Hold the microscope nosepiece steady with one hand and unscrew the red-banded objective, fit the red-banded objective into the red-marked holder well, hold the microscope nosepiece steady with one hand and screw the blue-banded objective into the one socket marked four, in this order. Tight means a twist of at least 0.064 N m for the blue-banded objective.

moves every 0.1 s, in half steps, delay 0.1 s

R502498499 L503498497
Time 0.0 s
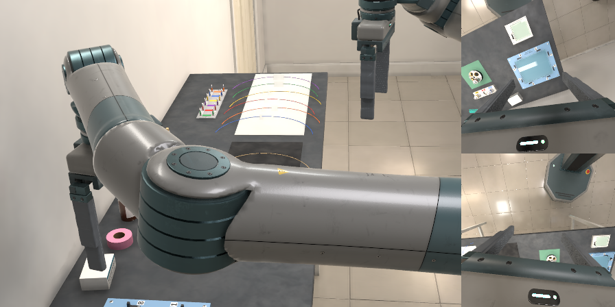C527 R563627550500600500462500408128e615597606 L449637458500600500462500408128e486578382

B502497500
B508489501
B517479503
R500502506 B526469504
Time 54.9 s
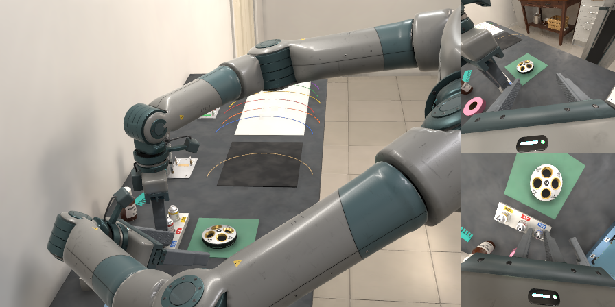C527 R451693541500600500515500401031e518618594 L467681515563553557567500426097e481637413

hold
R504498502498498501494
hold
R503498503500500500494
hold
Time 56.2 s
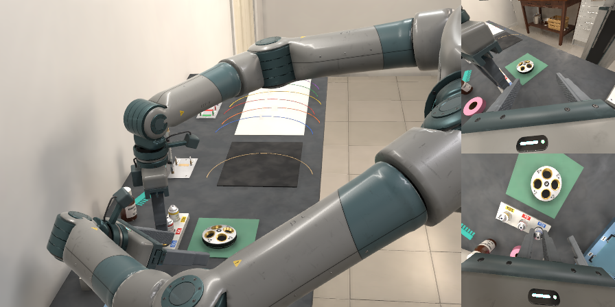C527 R451689541500600500516500401022e518616595 L467681515563553557567500426097e481637413

R564420513499468511500
R595454518497450515500
R620484526497436521500 L506498513
R634498527500428524500 L509500529
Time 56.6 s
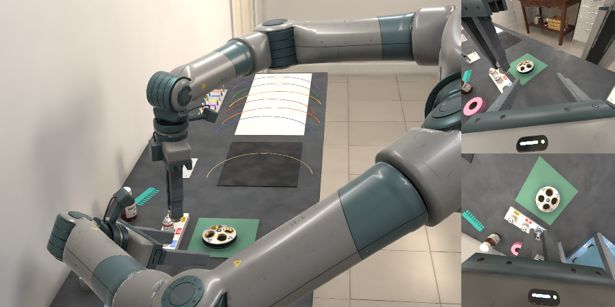C527 R462677543492600499535502406022e521609606 L467681515563553557567500426097e481637413

R636504526502428524500 L515502554
R629506524504432523500 L519504574e485504556
R599518517504446517500 L522504590501500502500
R564532510503462513500 L523504594
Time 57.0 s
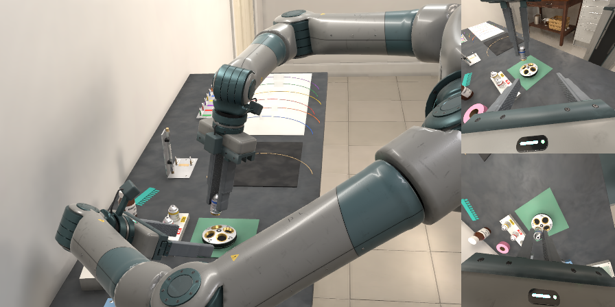C527 R483678547478597495568511427022e534610625 L470682524563553557567500426097e480638417

R530544504502478506500 L519504584
R507544499 L515504564
R499532498 L510502539
R499518498
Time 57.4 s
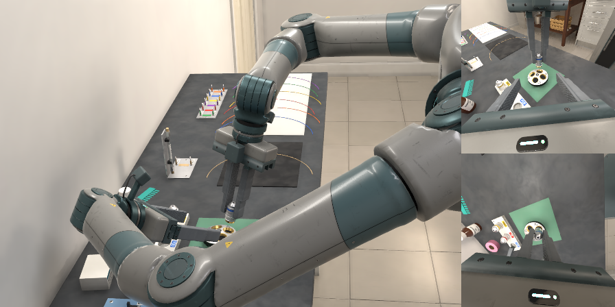C527 R488685548475597493576515437022e539614630 L472683537563553557567500426097e478639428

hold
hold
hold
L501498502
hold
